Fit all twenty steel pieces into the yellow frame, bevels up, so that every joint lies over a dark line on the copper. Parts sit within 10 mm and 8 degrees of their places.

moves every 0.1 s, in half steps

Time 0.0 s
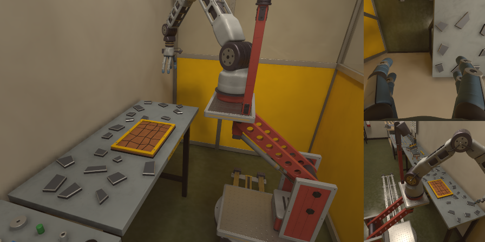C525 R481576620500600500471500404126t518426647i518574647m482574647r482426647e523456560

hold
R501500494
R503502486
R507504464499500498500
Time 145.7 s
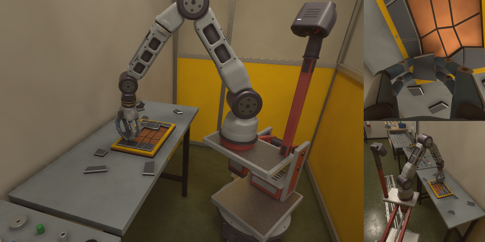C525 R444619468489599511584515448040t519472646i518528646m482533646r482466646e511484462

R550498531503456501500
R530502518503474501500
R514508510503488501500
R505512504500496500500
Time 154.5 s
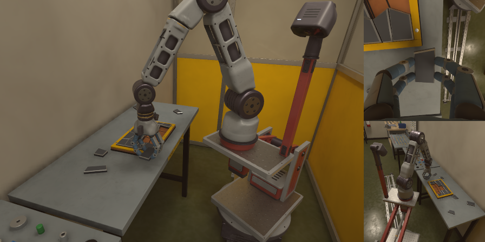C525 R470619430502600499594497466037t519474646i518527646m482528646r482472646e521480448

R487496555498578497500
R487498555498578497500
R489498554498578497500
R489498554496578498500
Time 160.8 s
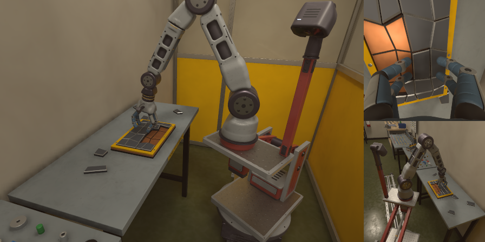C525 R455620488481598505407481532051t519466646i518534646m482534646r482464647e518481474

R436484435497522492500i500502501
R416492417495528489500
R408496410495532489500
R405500408495532489500
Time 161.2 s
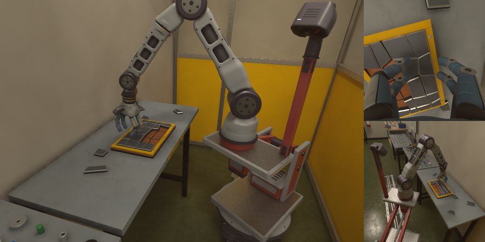C525 R438619472490599505415489551054t519466646i518535647m482535647r482465647e509485466

R406502410493532490500
R408512413493532490500
R413522417492530491500
R429526430493524493500
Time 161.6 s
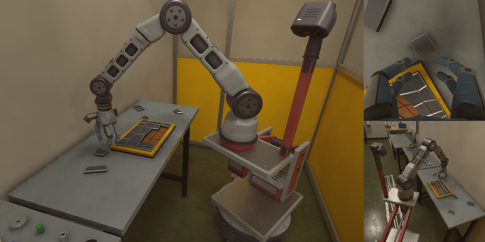C525 R420621454498600501427498569054t519466646i518535647m482535647r482465647e495497458

R447524449495518496500
R468520468496512498500
R484518484
R494514495
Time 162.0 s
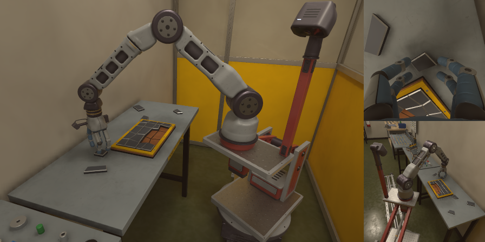C525 R414626448500600500433500574054t519466646i518535647m482535647r482465647e488504455

R497512499
R500508500
hold
R500502500
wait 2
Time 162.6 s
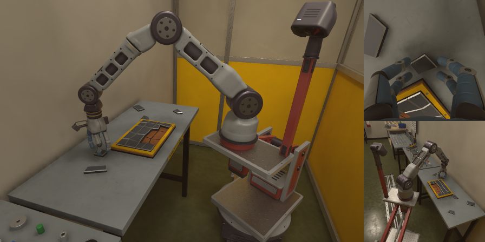C525 R414627448500600499433500574054t519466646i518535647m482535647r482465647e487505455

hold
R501508502
R499516503
R499520503502498499500
R498514501
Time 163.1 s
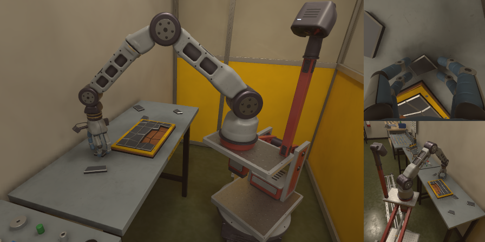C525 R414630449500600500432500574054t519466646i518535647m482535647r482465647e486507455

R497508499500500500500
R496502501
R489500505
R483500507
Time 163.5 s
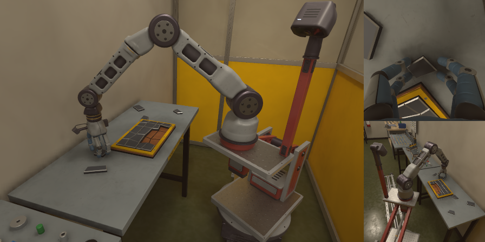C525 R413630449500600500432500573054t519466646i518535647m482535647r482464647e485508455

R481500508
R483500507r500501500
R489500505
R494498502
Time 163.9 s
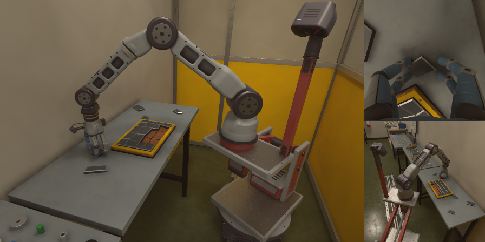C525 R409631450500600500432500573054t519466646i518535647m482535647r482464647e483510456

R497488499
R499478498
R500480500500506500500r500501500
R502492499500514500500
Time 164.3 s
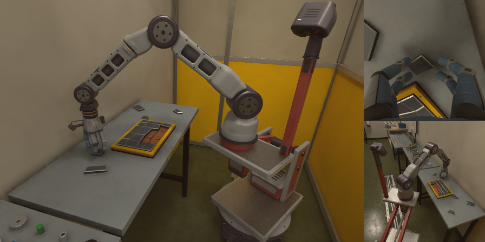C525 R409627450500600500433500574054t519466646i518535647m482535647r482465647e484508456

R503500498500534500500
R505500497500552500500
R507500495500568500500
R507500495500574500500
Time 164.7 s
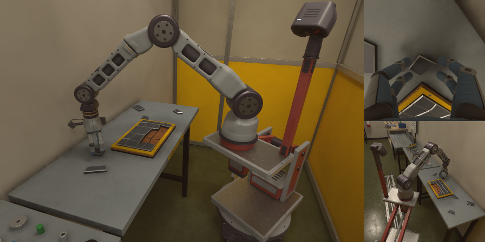C525 R410627450500600500461500592054t519466646i518535647m482535647r482465647e485508455

R507498493500578500500
R505498494500576500500
R507498495500566500500
R505498497500554500500
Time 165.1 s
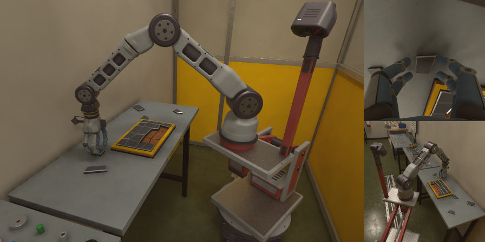C525 R411627449500600500512500599054t519466646i518535647m482535647r482465647e486507455

R503498498500536500500
R502500499500518500500
R500500500500506500500
hold
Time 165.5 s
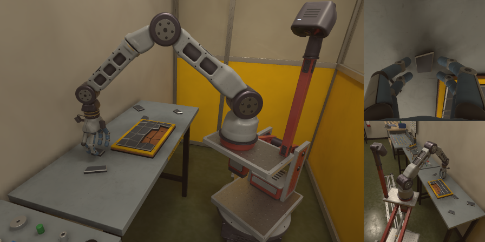C525 R412627448500600500529500596054t519466646i518535647m482535647r482465647e486506455

hold
hold
R500514500500496500500
R500526500500492500500
R500532500
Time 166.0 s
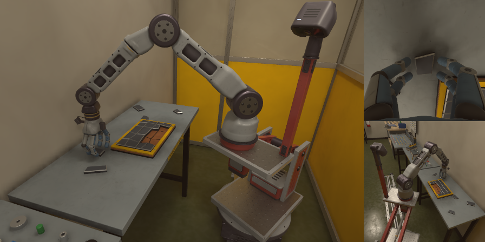C525 R412629448500600500527500596054t519466646i518535647m482535647r482465647e485508454

R500524500
R500514500500498500500
Rt500501500i500498500m500498500r500502500
Rt500505500i500494500m500495500r500505500
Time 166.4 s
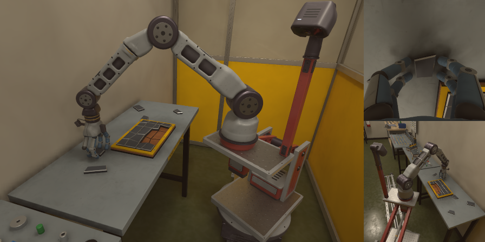C525 R411631448500600500525500597054t519466646i518535647m482535646r482465646e484509454

Rt500508500i500491500m500491500r500509500
Rt500510500i500488500m500488500r500512500
Rt500506500i500488500m500488500r500512500
Rt499500500i500498500m500499500r500501500
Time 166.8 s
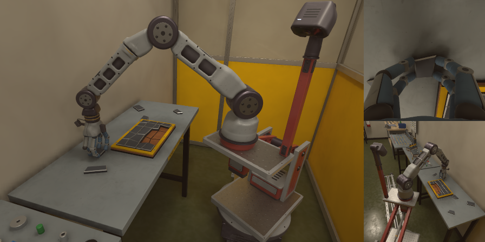C525 R411631448500600500525500597040t519473647i518530647m482526647r482474646e484509454

Rt500505499i500491498m500497499r500504499
Rt500510497i500484495m500491497r500510497
Rt500513496i500480494m500487496r500514496
hold
Ri500482495
Rt500511497
hold
R503506501
R503496501
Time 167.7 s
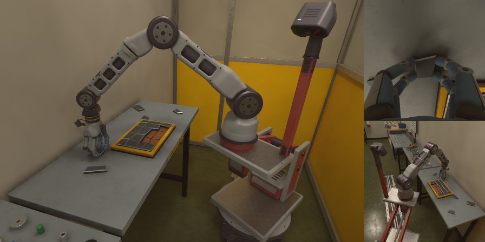C525 R411631448500600500525500597038t518474646i518528646m482524646r482475646e484509454

R503482501
R508464504
R517452515500502500500
R543448534503502498500
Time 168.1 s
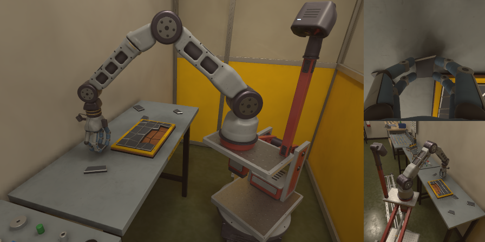C525 R414624450500600500526500597038t518474646i518528646m482524646r482475646e487505455

R568454553507504495500
R589468565508504494500
R598484571508504494500
R600494574508504494500
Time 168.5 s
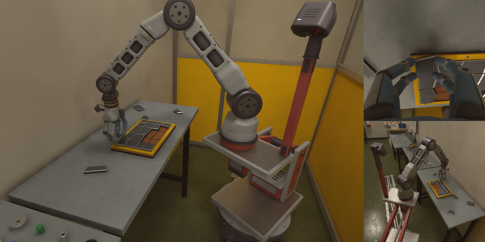C525 R433619464503600505528494596038t518474646i518528646m482524646r482475646e498494460

R600498574508504494500
R601500576507504493500
R601498576509504492500
R600498577510506493500
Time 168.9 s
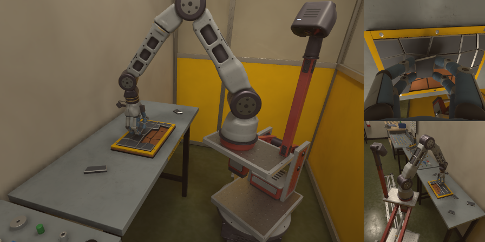C525 R454619479508599511531488594038t518474646i518528646m482524646r482475646e508486466

R600498574510506493500
R596498572508504494500
R591500568507504493500
R576500557507504495500
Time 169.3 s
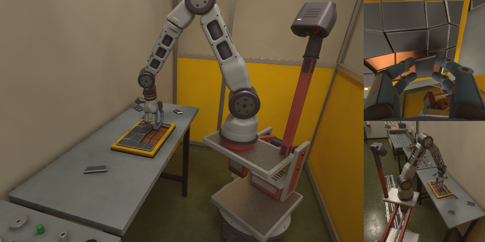C525 R473619494512598515533482592038t518474646i518528646m482524646r482475646e518481472

R558500542507502495500
R534504525
R516510513
R505514504t500512496
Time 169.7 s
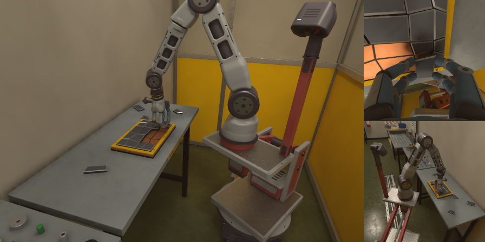C525 R480621498513598517533479592038t518474646i518528646m482524646r482475646e521480474

R501516502
R500514500
R500512500
R500508500
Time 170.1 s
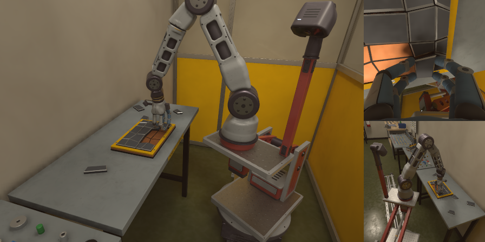C525 R480623498514598517533479592038t518474646i518528646m482524646r482475646e518481475

hold
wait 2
R500502500500502500500
R500506500502502499500
R500508500
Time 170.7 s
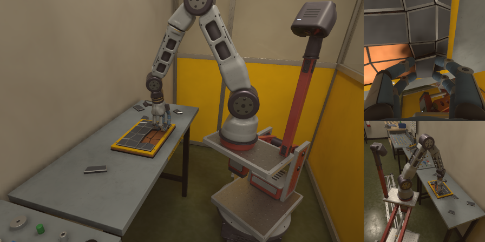C525 R480624499514597518534479592038t518474646i518528646m482525646r482475646e517482475

R500508500
R500506500
R500504500
hold
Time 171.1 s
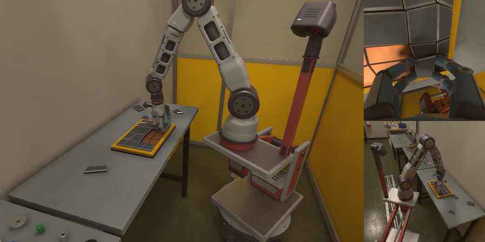C525 R480626499514597518534478591038t518474646i518528646m482525646r482475646e515483475

hold
R500502500t500506498i500491498m500494498r500506498
Rt500500501i500499500m500499500r500501500
Rt500499500i500501500m500501500r500499500
hold
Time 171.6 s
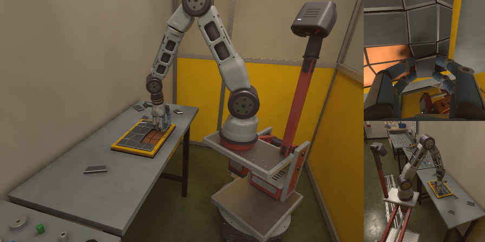C525 R480626499514597518534478591039t518474646i518530646m482526646r482474646e516482476

Rt500498500m500501500r500499500
Ri500501500r500498500
Rt500494500i500503500m500504500r500496500
Ri500504500m500503500
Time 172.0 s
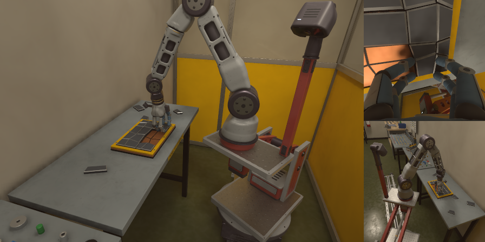C525 R480626499514597518534478591043t518473645i518532646m482528646r482472646e515483476

Rt500493501i500503500
Rt500494501i500501500
Rt500494501i500498500
Rt500494501
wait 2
R502494499
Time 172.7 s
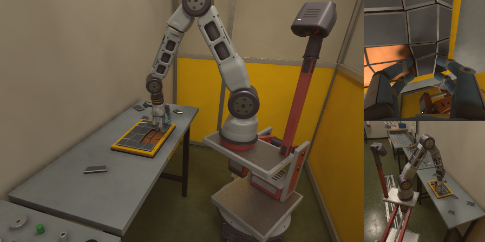C525 R480626499514597518534478591046t518470645i518532646m482529646r482470646e516482476

R501484502t500497502m500501501r500499501
R503474508500502500500t500503500i500496500m500496500r500503500
R506468523498506501500t500510498i500489498m500490498r500510498
R513472554495514503500t500501500i500500501m500501500r500499500
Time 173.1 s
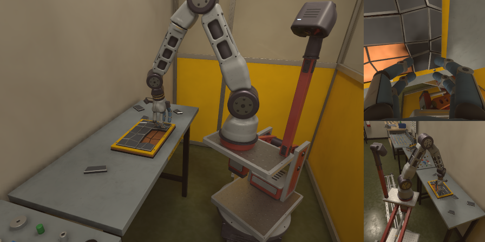C525 R481620502514598517537479591037t518472645i518526645m482524645r482475645e520480476

R520484586493522505500t500499501i500503501
R528494610493528507500
R530498620493530507500
R532498624494530509500
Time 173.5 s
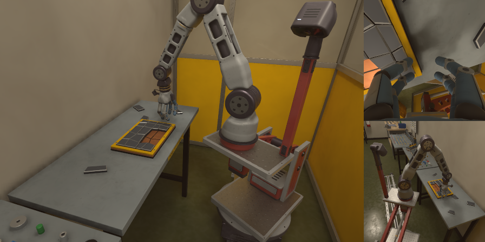C525 R486619524511599508555487582045t518470647i518531647m482530646r482469646e525480487

R532500624494530509500
R532500624494530509500
R532502624494530509500
R532510619497530509500
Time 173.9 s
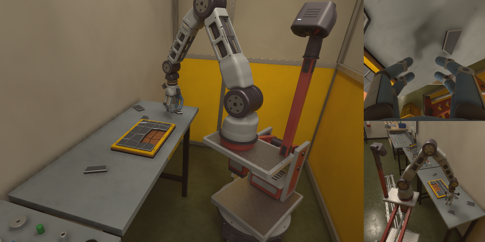C525 R493619548505600501572495569045t518470647i518531647m482530646r482469646e529483501

R529520612498528508500
R524526591498524508500
R519524570500518507500
R511520541501510504500
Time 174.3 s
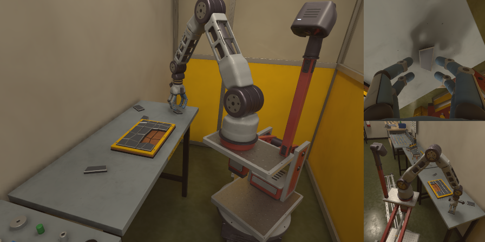C525 R497623564500600499582500558045t518470647i518531647m482530646r482469646e531489514

R505516521501506502500
R502516506
R499512503
R500508500
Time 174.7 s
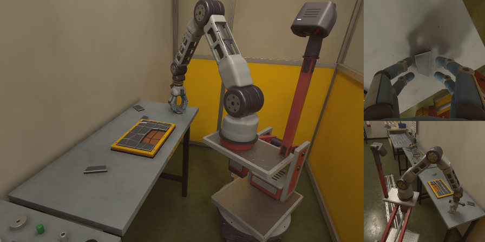C525 R498627567500600500583500556045t518470647i518531647m482530646r482469646e530491517

R500504500
hold
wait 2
R496512498
R495524496
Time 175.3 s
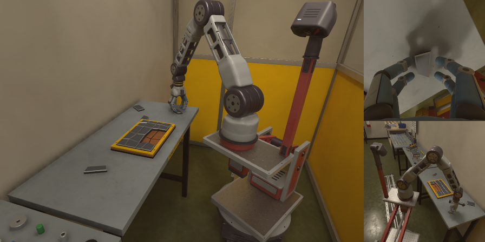C525 R497628567500600500583500556045t518470647i518531647m482530646r482469646e530492518

R496530498
R499522498
R500514500
Rt500502499i500499500m500499500r500501500
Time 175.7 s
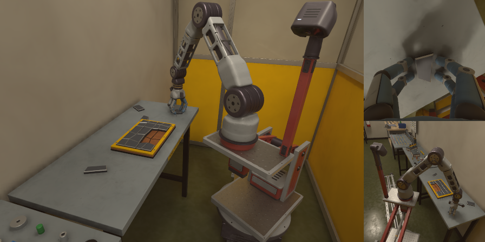C525 R497631567500600500583500556045t518470647i518531646m482530646r482469646e528494520

Rt500506500i500495501m500495501r500504501
Rt500509500i500491500m500492501r500508501
Rt500510500i500488500m500489500r500511500
Rt500501500i500492500m500493500r500509500
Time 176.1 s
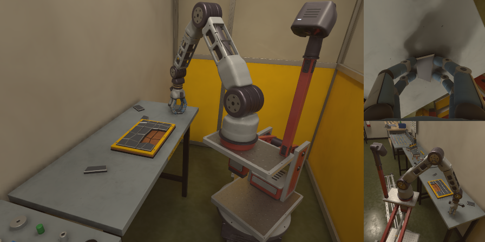C525 R497631567500600500583500556033t518477647i518526647m482524647r482475646e528494520

Rt500503498i500495498m500496498r500504498
Rt500509497i500488496m500492497r500505498
Rt500513495i500483494m500488495r500510496
Rt500511496i500484495
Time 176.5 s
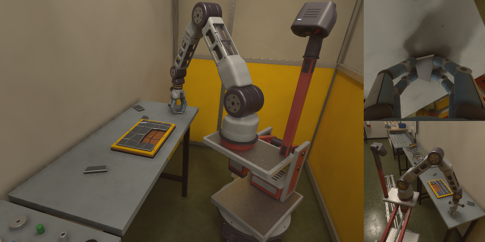C525 R497632567500600500583500556031t518477646i518525646m482522645r482477645e528494520

Rm500490497
R501508497499500498500t500510497i500485496
hold
hold
R502496499
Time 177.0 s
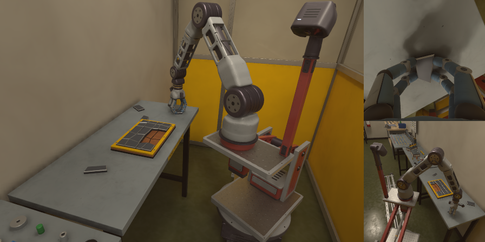C525 R497632567500600500583500556031t518477646i518525645m482522645r482478645e528494520

R501482497
R497462492500494500500
R492450481502484499500
R481448452502464496500
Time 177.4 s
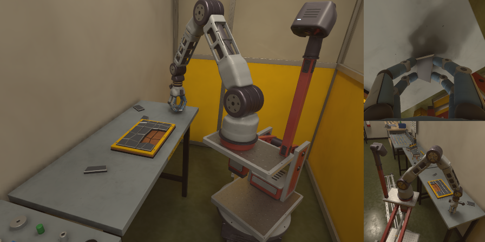C525 R496625565500600500580500560031t518477646i518524646m482522645r482478645e530490515

R471456423504446495500t500511497r500509498
R465470400504430495500
R461482391505422494500
R460492386507420495500
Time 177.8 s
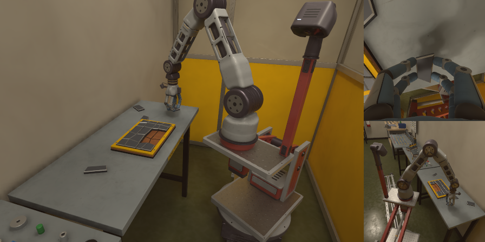C525 R490619547503600505546494589031t518477646i518525646m482522645r482477645e529483501

R460496386506420498500
R460500386506420498500
R460500386506420498500
R460500386507420500500
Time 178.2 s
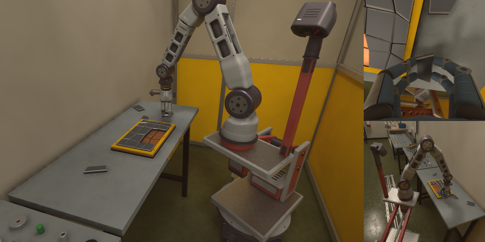C525 R482619527501599511497489599031t518477646i518525646m482522645r482477645e527479488

R461498388507420503500
R463500387507420503500
R463498387505420504500
R462500385505420504500
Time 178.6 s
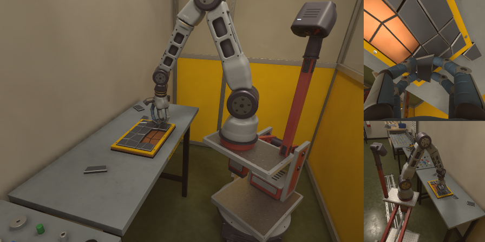C525 R473619501491599515438483577031t518477646i518525646m482522645r482477645e526477476

R461500388505420507500
R462500393503422508500
R465498400502426506500
R472500417501440504500
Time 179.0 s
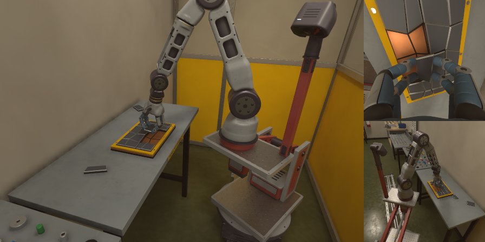C525 R465619479480598510408478532031t518477646i518525646m482522645r482477645e526477467

R478502437501454504500
R485506461498472504500
R494512480498486501500
R498516494498496501500
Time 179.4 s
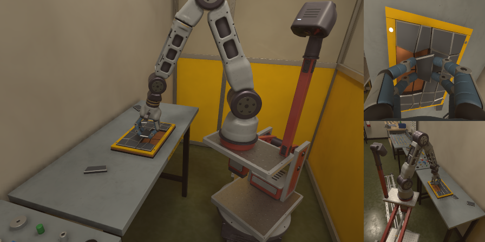C525 R462620470477597505403476510031t518477646i518524646m482522645r482477645e524477464

R499518498t500512496m500491498
R500516500
R500512500
R500506500
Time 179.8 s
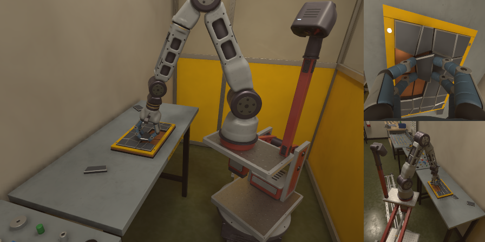C525 R462623469476597505403476510031t518477646i518525646m482522646r482478645e521479464

R500504500
hold
hold
hold
R501502502
